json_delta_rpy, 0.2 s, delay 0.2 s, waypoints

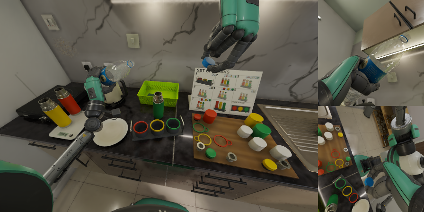R 388 -65 458, 27 33 -91, -79 -47 -40, 23, tips 15 27 124, 23 65 125, 6 65 125, -10 43 56, -22 42 51. L 496 308 336, 100 -2 -4, -5 -35 -94, 44, tips 21 -18 123, 19 -80 125, 3 -74 128, -12 -77 121, -28 -80 109. Base. Head 10 40. Camera 100 15 552, 73 13 -67, 17 -99 -1

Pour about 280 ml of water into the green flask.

{"right": {"position": {"x": 0.2, "y": -0.6, "z": -0.3}, "grip": 0.08, "thumb": {"thumb_x": 2.0, "thumb_y": 22.0, "thumb_z": -7.0}, "index": {"index_x": -1.3, "index_y": -10.9, "index_z": -2.9}, "middle": {"middle_x": 0.0, "middle_y": -9.0, "middle_z": -3.6}, "ring": {"ring_x": -0.1, "ring_y": 0.2, "ring_z": -0.1}, "little": {"little_x": 0.5, "little_y": -0.6, "little_z": 0.9}}, "left": {"position": {"x": 0.0, "y": 0.1, "z": 0.0}, "rotation": {"roll": 0.7, "pitch": -0.2, "yaw": 0.2}, "grip": 0.31, "thumb": {"thumb_x": -1.5, "thumb_y": -43.8, "thumb_z": -15.8}, "index": {"index_x": 1.2, "index_y": 17.2, "index_z": -2.1}, "middle": {"middle_x": 1.3, "middle_y": 22.7, "middle_z": -8.0}, "ring": {"ring_x": 0.5, "ring_y": 5.2, "ring_z": -0.7}, "little": {"little_x": 0.1, "little_y": 1.4, "little_z": 0.1}}, "base": {"forward": 0.1, "left": -0.4, "turn_left": 0.0}}
